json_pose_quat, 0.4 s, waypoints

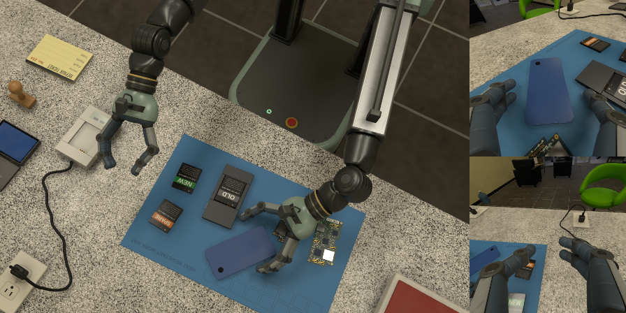R 902 -83 166, 83 22 -51, 23 -97 -3, 36, tips 0 -27 146, 12 25 146, -12 26 146. L 870 209 24, 67 -49 -56, -65 -76 -12, 106, tips 0 65 145, 12 -58 147, -12 -58 146. Camera 1166 291 1117, -37 -18 -91, -50 87 3
{"right": {"position": [0.902, -0.083, 0.166], "rotation": [0.073, -0.863, -0.094, -0.491], "gripper": 0.036, "thumb": [0.000, -0.027, 0.146], "index": [0.012, 0.025, 0.146], "middle": [-0.012, 0.026, 0.146]}, "left": {"position": [0.870, 0.209, 0.024], "rotation": [0.114, 0.818, -0.331, 0.456], "gripper": 0.106, "thumb": [0.000, 0.065, 0.145], "index": [0.012, -0.058, 0.147], "middle": [-0.012, -0.058, 0.146]}}

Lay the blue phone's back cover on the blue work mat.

{"right": {"position": [0.902, -0.083, 0.165], "thumb": [0.000, -0.028, 0.146]}, "left": {"position": [0.841, 0.215, 0.080], "rotation": [0.110, 0.818, -0.331, 0.457], "gripper": 0.101, "thumb": [0.000, 0.059, 0.145]}}
